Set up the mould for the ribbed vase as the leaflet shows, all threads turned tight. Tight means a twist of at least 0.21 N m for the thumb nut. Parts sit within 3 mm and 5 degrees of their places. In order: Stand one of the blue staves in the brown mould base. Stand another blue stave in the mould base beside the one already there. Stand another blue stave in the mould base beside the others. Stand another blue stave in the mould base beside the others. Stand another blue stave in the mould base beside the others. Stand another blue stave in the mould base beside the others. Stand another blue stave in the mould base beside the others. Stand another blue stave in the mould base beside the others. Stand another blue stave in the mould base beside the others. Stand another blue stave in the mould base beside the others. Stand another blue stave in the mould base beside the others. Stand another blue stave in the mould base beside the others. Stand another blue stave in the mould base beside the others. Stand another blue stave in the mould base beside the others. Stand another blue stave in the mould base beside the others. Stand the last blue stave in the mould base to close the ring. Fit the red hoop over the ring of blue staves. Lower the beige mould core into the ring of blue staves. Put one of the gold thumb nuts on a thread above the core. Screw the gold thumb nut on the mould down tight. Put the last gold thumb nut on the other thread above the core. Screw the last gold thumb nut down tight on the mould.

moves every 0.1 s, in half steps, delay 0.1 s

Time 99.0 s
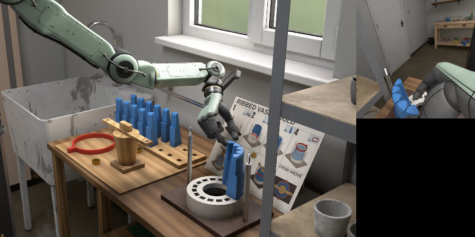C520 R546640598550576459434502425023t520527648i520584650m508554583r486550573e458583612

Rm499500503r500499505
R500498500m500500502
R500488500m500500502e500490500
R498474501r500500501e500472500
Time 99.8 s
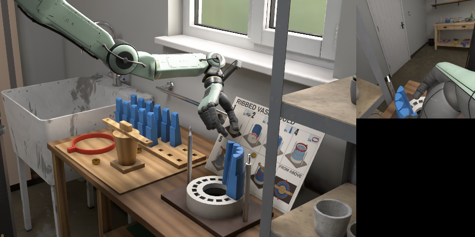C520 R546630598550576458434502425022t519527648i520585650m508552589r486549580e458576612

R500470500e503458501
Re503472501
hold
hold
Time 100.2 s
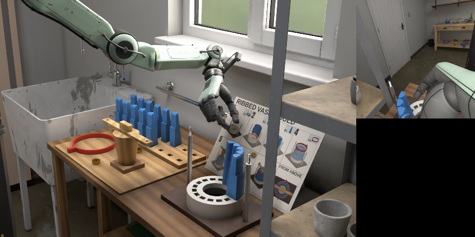C520 R546625598550576458434502425022t519527648i520585650m508552589r486549580e458568613

hold
hold
R493500511500490500500
R485504523501478502500
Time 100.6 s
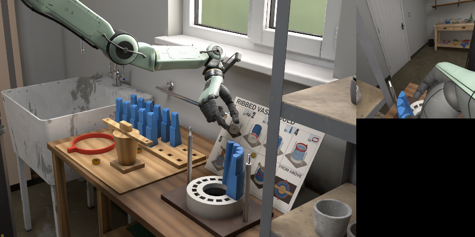C520 R546625599550576459435502424022t519527648i520585650m508552589r486549580e458568613

R478506534502466503500
R474506543502458503500
R469508551499452503500
R469510553499446503500
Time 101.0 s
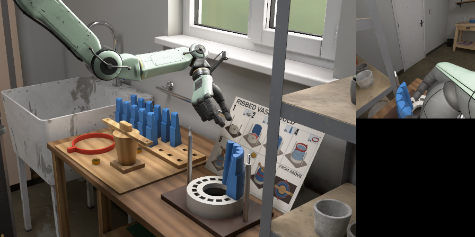C520 R541626608557578475458502409022t519527648i520585650m508552589r486549580e445580611

R469510558500444504500
R468510560499442505500
R468510560498440504500
R468510560499440503500
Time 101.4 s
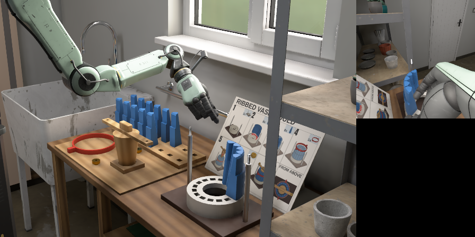C520 R535628622559580500501500400022t519527648i520585650m508552589r486549580e428592606

R471510561498442504500
R471510561498442504500
R472512563498440504500
R472512563498440504500
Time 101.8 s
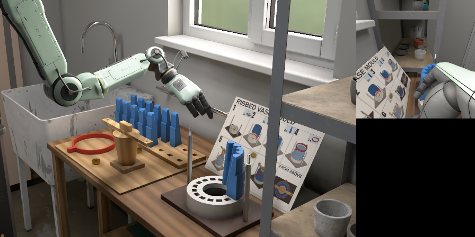C520 R528631637551583524544498410022t519527648i520585650m508553589r486549580e415598599

R474510562498440504500
R474510562498440504500
R474510562497440502500
R475512564497442502500
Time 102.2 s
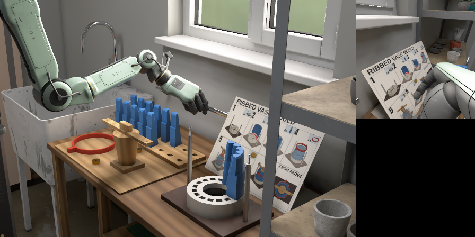C520 R521633652534585541580498439022t519527648i520585650m508553589r486549580e407601594

R474512566497442502500
R474512566496440500500
R474512566496440500500
R474510566496440500500
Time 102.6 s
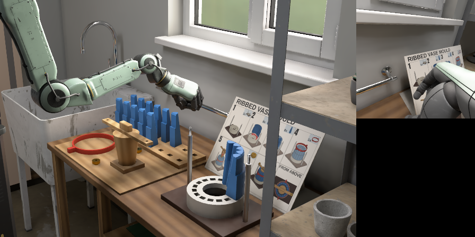C520 R514635667513587547598496481022t519527648i520585650m508553589r486549580e406601593

R476512565497440499500
R477512567497442499500
R475514568497442499500
R475514568497444499500
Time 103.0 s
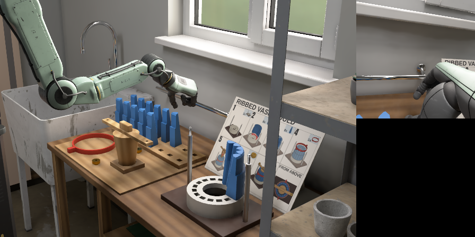C520 R508638682493589545597495525022t519527648i520585650m508553589r486549580e411600596

R478514557497452499500
R483516547499460498500
R487520533500470500500
R493524520500482500500
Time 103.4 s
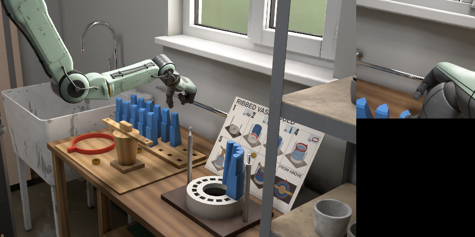C520 R503642693481590538582494557022t519527648i520585650m508553589r486549580e420596601

R496516509500492500500
hold
R500500500
hold
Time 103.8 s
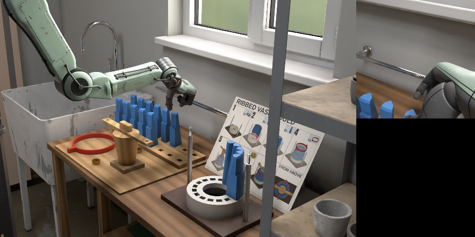C520 R502644695479590537579494562022t519527648i520585650m508553589r486549580e422595603

hold
R502514499499500503500
R502530499
R501540502t500504500i500497500
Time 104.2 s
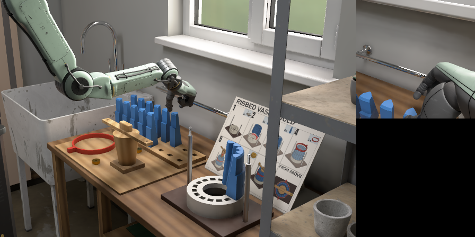C520 R502647695477590537579495561022t519527648i520585650m508553589r486549580e423595603

R500542500i500496500
R500538500t500504500i500496500
R500530500t500503500i500496500
R499518498t500503500i500496500
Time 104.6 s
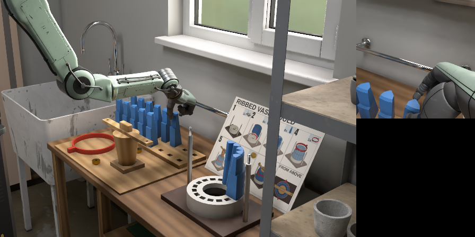C520 R502655695477590537579495562016t519532648i520582650m508553589r486549580e424594604

Rt500503500i500496500
Rt500503500i501496500
Rt500503500i501496500
Rt500501500i500498500
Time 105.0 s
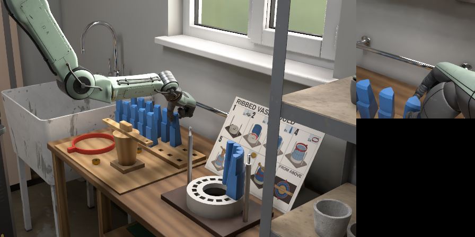C520 R502657695477590537579495561012t519534648i521578650m508553589r486549580e424594604

Rt501508498i501491498m500500498r500500498
Rt501515496i502484495m500500496r500500496
Rt502519494i503481493
Ri503482494m500500496r500500496
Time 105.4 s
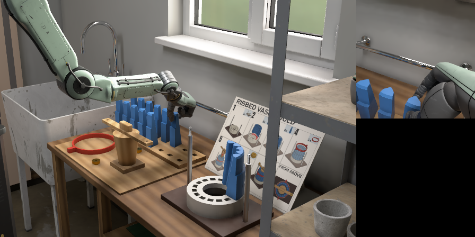C520 R502657695477590537579495561009t519536648i521576650m508553587r486549577e424594604

Rt502520494i503481494m500500496r500500497
R500490500m500500496r500500497
R500480500m500500496r500501497
R500474500
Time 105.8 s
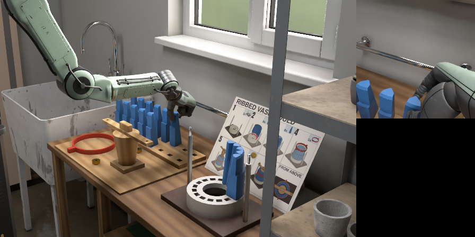C520 R502655695478590537579495561009t519536648i521575650m508553582r486549573e424594604

R500470500m500500496r500501497
R501470497500502500500
R504472491500506500500m500501497r500501497
R509476476500518500500
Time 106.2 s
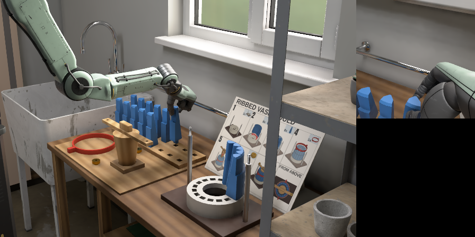C520 R502649694478590537580495560009t519536648i521575650m508553578r486550570e423595603

R515482459500530500500
R518488440500542500500
R524490430500552500500
R525492425500558500500
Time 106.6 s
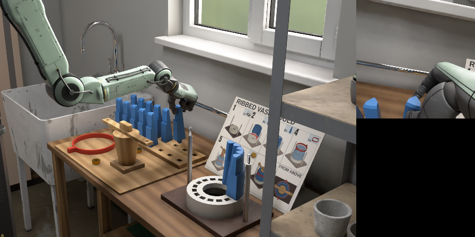C520 R506646684488590541593495538009t519536648i521575650m508554576r486551568e416598598

R526492422500560500500
R528492421500560500500
R529494423497562499500t503520494m500500499r500501499
R529494423497562499500
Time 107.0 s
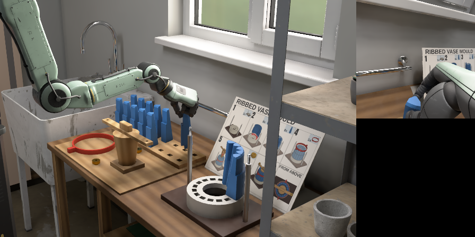C520 R513644667507590543600495493009t519536648i521575650m508554576r486551568e407601593

R529494423497562499500
R529492423498562501500
R530492424498562501500
R530492424497560499500
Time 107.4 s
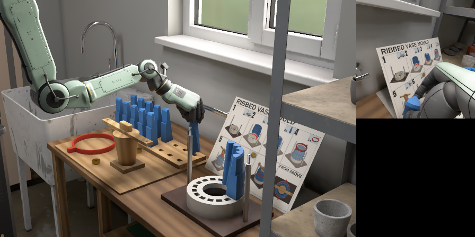C520 R520642649525590535586496449009t519536648i521575650m508554575r486552567e406601592

R531494426497560499500
R531494426498562501500
R531492426497562502500
R531492426497562502500
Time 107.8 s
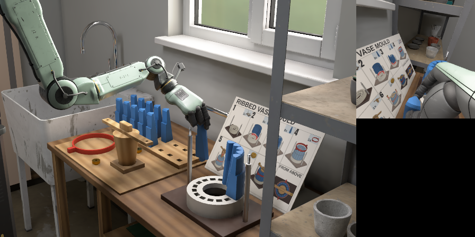C520 R526641632538590520554496416009t519536648i521575650m508554575r486552567e412600596

R533494425498562501500
R532494428498560501500
R531494431498556501500
R527496440498550501500
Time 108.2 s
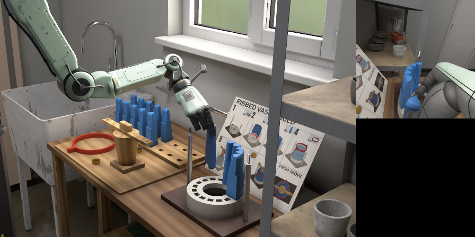C520 R533640615543590501512496401009t519536648i521575650m508554575r486552567e425595601

R522498450498542501500
R515498463499532503500
R510498473499522503500
R507498484498514501500
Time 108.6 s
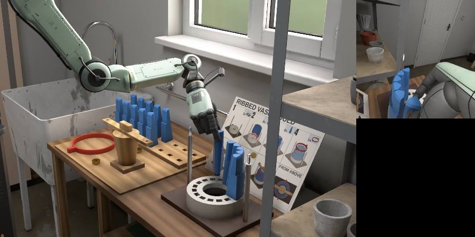C520 R538640604541591489483496402009t519536648i521575650m508554575r486552567e437588604

R505500488498510501500
hold
hold
hold
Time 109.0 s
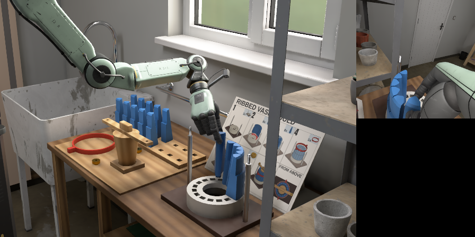C520 R538640602540591486477495403009t519536648i521575650m508554575r486552567e441585605

hold
R502498499501504497500
R504500500501510497500
R506502499499512498500
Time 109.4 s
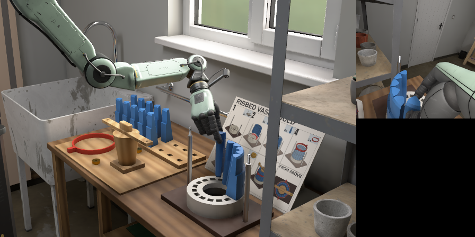C520 R539640602540590485475495403009t519536648i521575650m508554575r486552567e441585605

R506502499499512498500
R504502500500510500500
R503502501500510500500
R503504501
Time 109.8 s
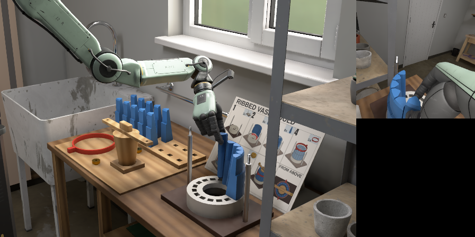C520 R540641602539590481467495406009t519536648i521575650m508554575r486552567e446581607

R501508502
R500510500
R500508500
R500508500t504520494
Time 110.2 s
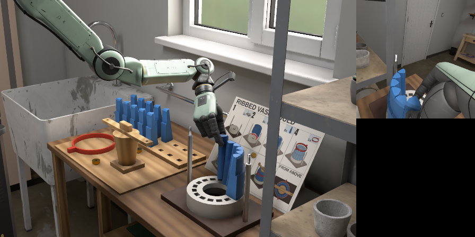C520 R540642602539590480465495407009t519536648i521575650m508554575r486552567e448580608

R498508501
R498504501
R500502500
R500500500
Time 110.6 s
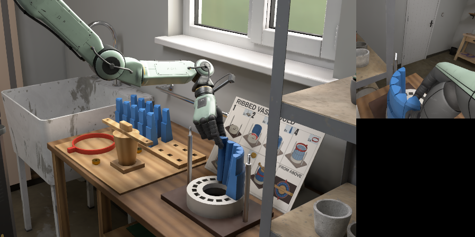C520 R540644602539590480465495407009t520536648i521575650m508554575r486552567e448579608

hold
hold
R498504501
R498510501499498498500t502515496i502486496
R498508501t501505499i501495499
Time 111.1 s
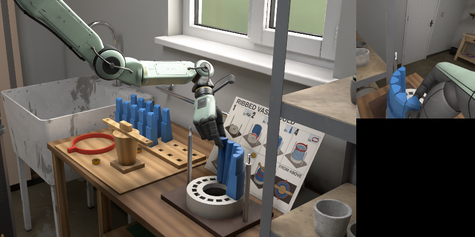C520 R540645602539590480465495406009t520536648i521575650m508554575r486552567e448579608

R500504500t500499500i500501500
R500500500
R500496500t500499500
R500484500i500501500
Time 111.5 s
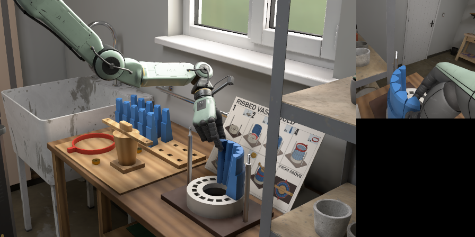C520 R540646602540589480466494406012t520534649i521577650m508554575r486552567e448579608

R500472500t500497500i499503500
R497466499t500494500i499507500m500498503r500499504
R497464502501496502500m500499507r500499506
R491466512501488502500m500500507r500499506
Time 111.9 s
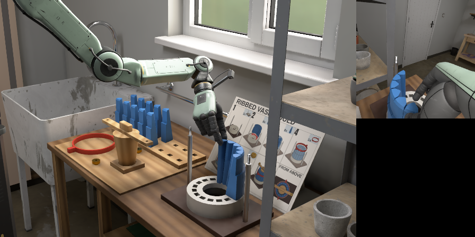C520 R540640602540590481466495406018t520530649i520582650m508553577r486551569e447581607

R482470525501480502500m500500507r500499506
R469480539499468503500m500500503r500499506
R459488552499456503500m500500503r500498505
R450498562500446504500m500500503r500499503
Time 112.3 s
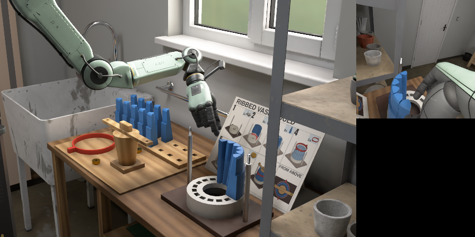C520 R535634609541591489486495401021t520528648i520585650m508552585r486549577e438587606

R449502567500440507500
R448504570499438505500m500500503
R449506572499440505500m500500503
R450508573497440506500
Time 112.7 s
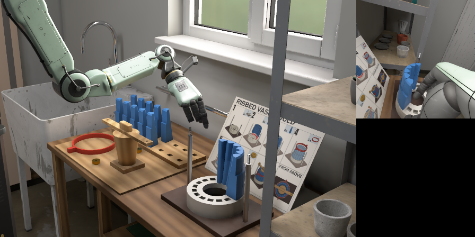C520 R524634625538592507531494405021t520528649i520585650m508552588r486549579e421596602

R450506573496438505500
R449506574498438504500
R449508574499438505500
R450508573496438505500
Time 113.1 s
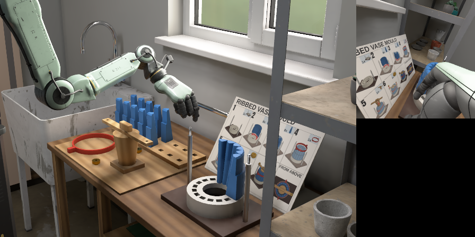C520 R512635642527594519570494429021t520528649i520585650m508552590r486549579e408600596

R450508573495438503500
R450508576495440503500
R451506575497440502500
R450508576497438502500
